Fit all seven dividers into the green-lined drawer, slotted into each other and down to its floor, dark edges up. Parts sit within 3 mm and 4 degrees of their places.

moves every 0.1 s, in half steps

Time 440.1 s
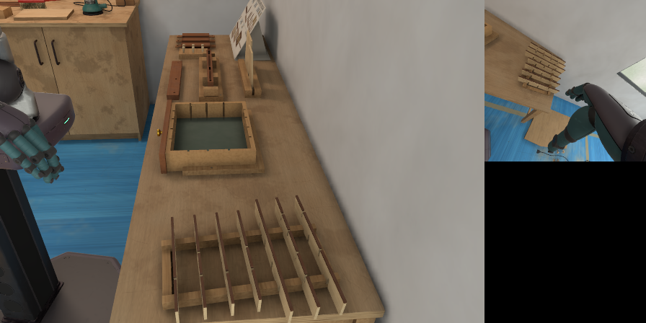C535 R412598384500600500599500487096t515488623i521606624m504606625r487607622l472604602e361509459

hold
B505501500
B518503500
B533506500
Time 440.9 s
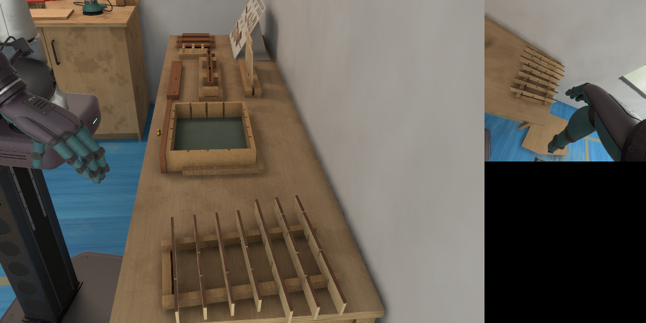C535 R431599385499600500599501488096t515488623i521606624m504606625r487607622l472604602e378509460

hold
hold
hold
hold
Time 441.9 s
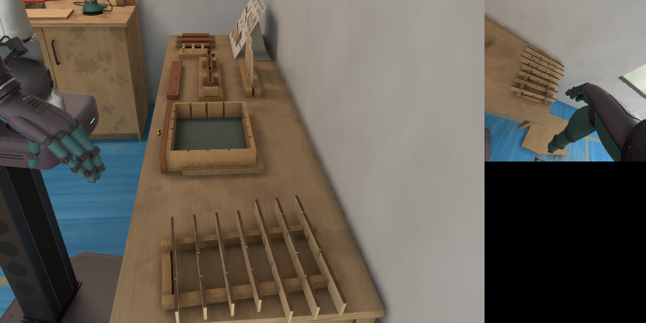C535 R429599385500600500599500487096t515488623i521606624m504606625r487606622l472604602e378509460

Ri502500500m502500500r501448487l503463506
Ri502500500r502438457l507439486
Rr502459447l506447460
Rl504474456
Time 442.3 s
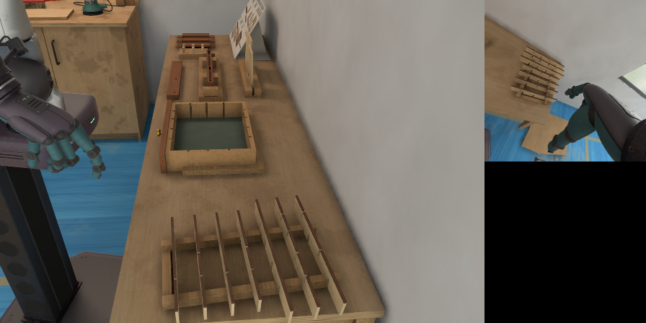C535 R429599385500600500599500487096t515488623i523606624m506606625r489541583l478542589e378509460

Rr501499488
Rr501500498l500501489
R504502501t500505501i500493501m500494500r500500497l500501495
R524512506500498500500t500512501i500485501m500488500
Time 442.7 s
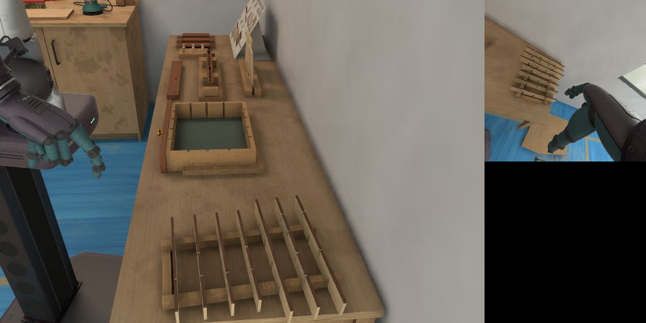C535 R429599385500600500599500487096t515489623i523603625m506605625r490540569l479539561e378509460

R551526513500496500500t500513501i501486501m500488500
R582544520500494500500t500513500i501489500m500488500
R606556526500492500500t500512500i500489500m500488500
R619562528500492500500t500513500i500489500m501488500
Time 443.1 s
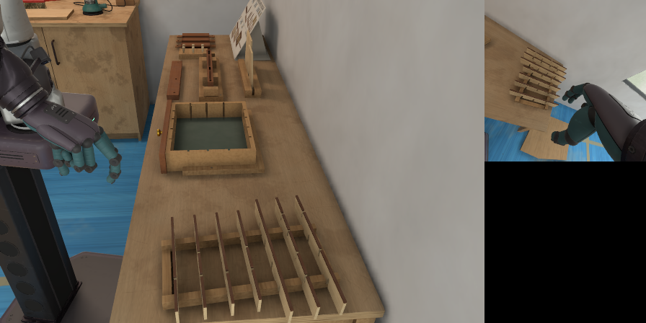C535 R439604387500600500600500490066t515506624i524586626m506588625r490540567l478539560e380509456

R626564531500490500500t500513500i500489500m501488500
R626564531499490498500t500511500i500488500m500488500
R626564531499490498500t500510500i500494500m500489500
R626564531499490498500t500502500i500495500m500495500
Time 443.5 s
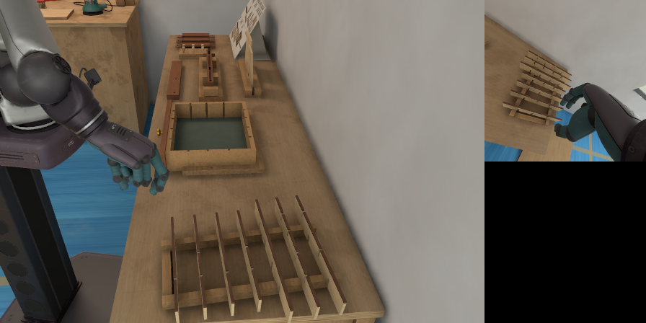C535 R459614391499600500600501496037t515520624i524572626m506573625r490540567l478539560e388512446

R626564531499490498500t500503500m500496500
R626564531499488498500i500497499m500498499
R626564531499488498500t501515497i499492498m500492498r500501498l501500498
R624564531500488500500t500505499i500497499m500497499r500500499l501500500
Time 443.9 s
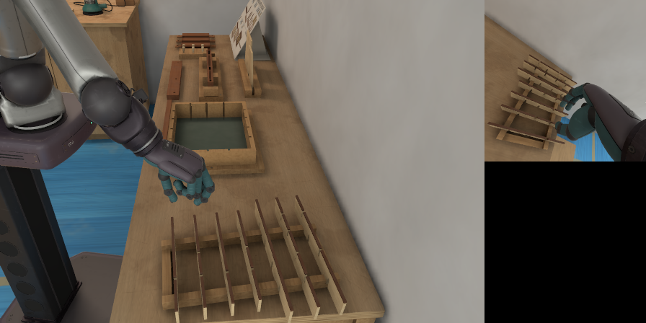C535 R480625396500600500600500502027t515526624i524567625m506568624r490540566l478539559e400518436

R624564531500488500500t501513497i499494499m500494499r500500497l501501498
R624564531499488498500t499494501i500504501m500504501r500500501l500500501
R624564531499488498500
R624564531499490498500
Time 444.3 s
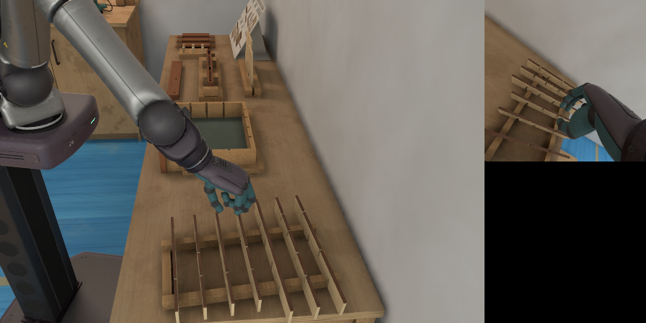C535 R500635401499600501600501509025t515528623i523567625m506568625r490540566l479539559e415527429

R624564531499490498500
R624564531499490498500
R624564531499490498500
R620568530499490498500
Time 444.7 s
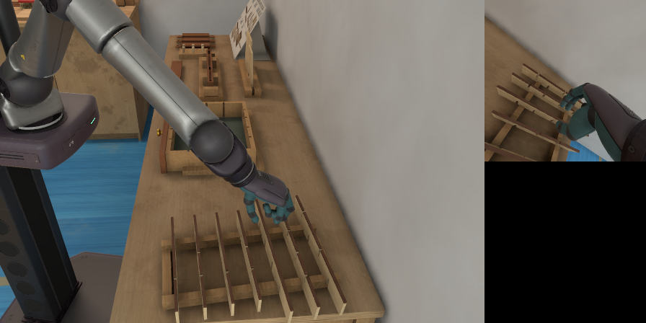C535 R520646405499600501599500514029t515525624i523569625m506569625r490540566l479539560e431540428

R609572527499492498500
R580572520498494499500
R549564514
R522544506
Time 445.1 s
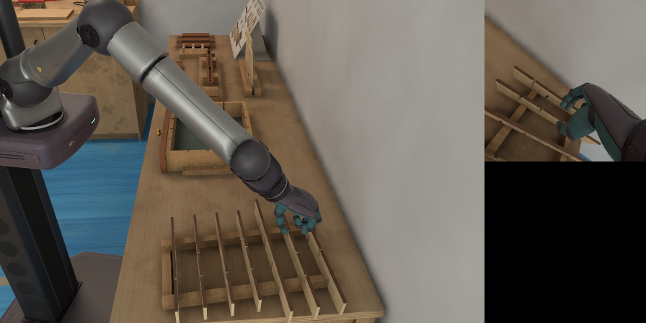C535 R535657409499600500598501518030t515525624i523569625m506569625r490540566l479539560e442554428

hold
hold
hold
hold
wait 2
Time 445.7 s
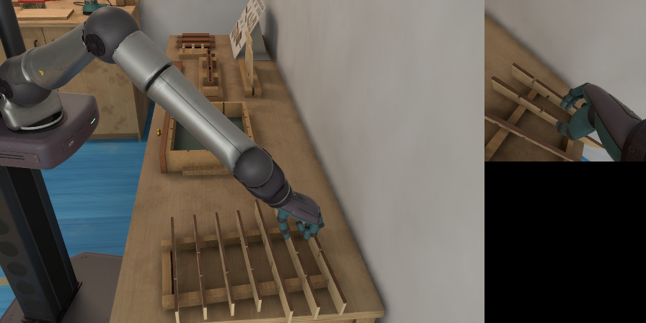C535 R536660409500600500598500518030t515525624i523569625m506569625r490540566l479539560e444557428

R496498501
hold
R496496501
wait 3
R499518498t500504500i500496500m500496500
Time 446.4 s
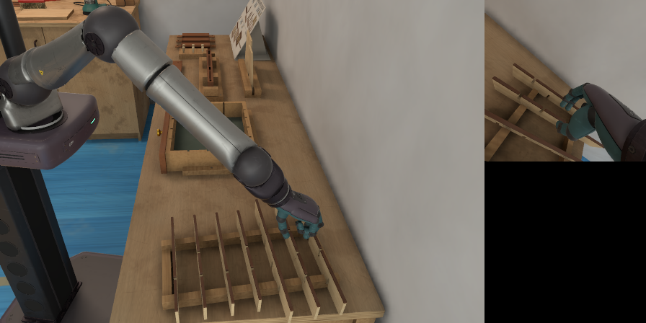C535 R536660409500600500598500518029t515525624i523569625m506569625r490540566l479539560e443556428

R498538494
R498552494t500504500i500496500m500496500
R498552494t500503500i500496500m500496500
R499540496t500503500i500496500m500496500
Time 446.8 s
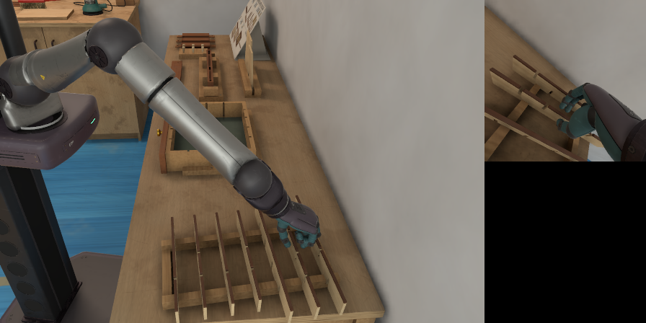C535 R536668408500600500598500518019t515530624i523563625m506564625r490540566l479539560e445561426

R498526499t500503500i500495500m500496500e510522499
R498512501t500503500i500495500m500496500
Rt500503500i500495500m500496500
Rt500503500i500495500m500495500
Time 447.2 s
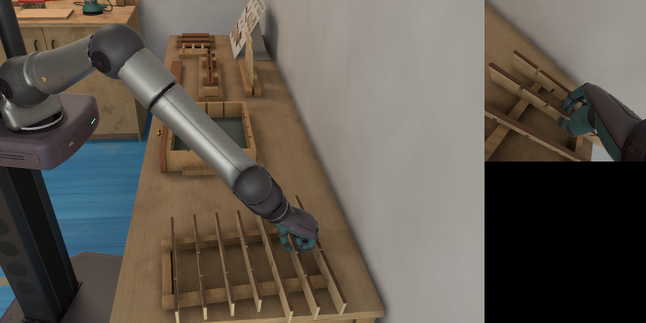C535 R536670408500600500598500518010t515533624i523557625m506559625r490540566l479539560e446563425

R498500501t500498500i500495500m500495500
Ri500495500m500495500
Ri500495500m500495500
Rt500501500i500499500m500499500
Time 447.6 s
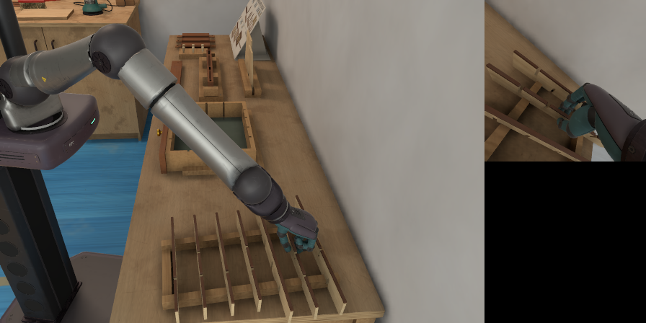C535 R536670408500600500598500518006t515531624i524552626m506552625r490540566l479539560e446563425

Rt501509498i499497498m500498498r500500498l500500499
Rt502517496i498493497m499495497r500500497l501500497
Rt502520494i498490496m499492496
Rr500500497l501501497
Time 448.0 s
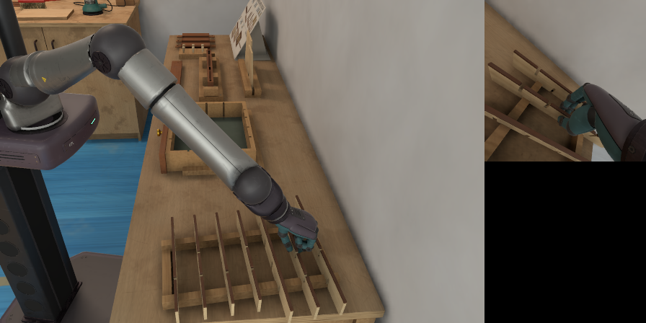C535 R536671408500600500598500518001t515536624i524552626m506552624r490540564l479539557e446563425

Ri497488495m499491496r500500497
Rl502498500
Rl501498501
hold
Rl501499502
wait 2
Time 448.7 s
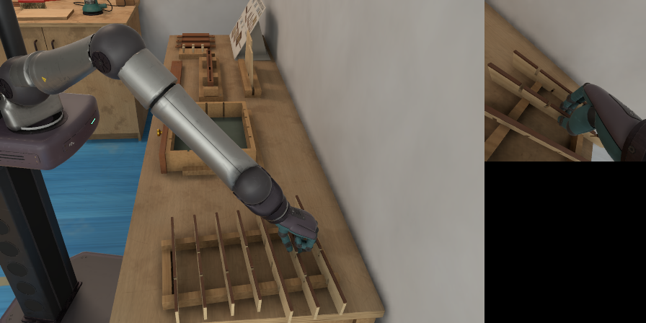C535 R536670408500600500598500518001t515536624i524551625m505552625r490540561l480537558e446563425

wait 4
R498468501
R497434503
R492396510
R484378525
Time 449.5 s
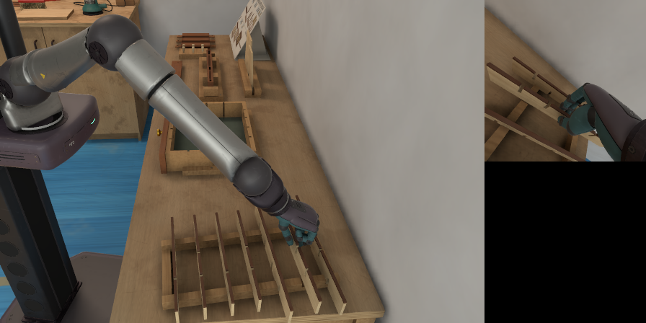C535 R536663408500600500598500518001t515535624i523551625m505552625r490540561l480537558e444558427

R466400559500502500500
R446432593
R432468617
R424486628500502500500
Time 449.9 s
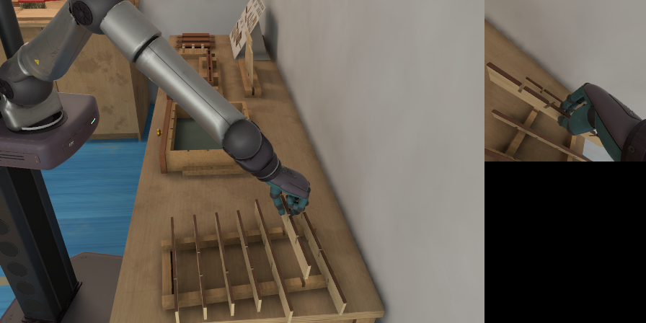C535 R530650420500600500599500517001t515535624i523551625m505552625r490540561l480537558e437543434

R421496633
R422500635502502499500
R422500635
R421500633500504500500
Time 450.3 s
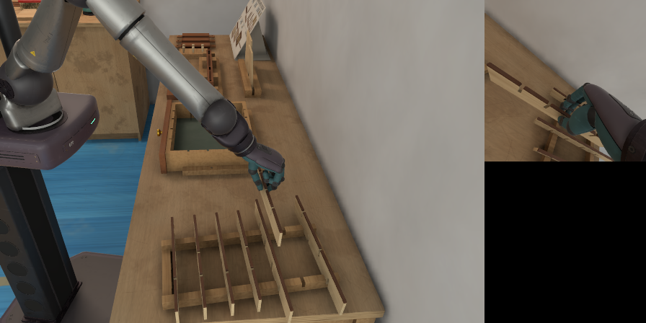C535 R518650441501600500599499516001t515535624i523551625m505552625r490540561l480537558e431534439

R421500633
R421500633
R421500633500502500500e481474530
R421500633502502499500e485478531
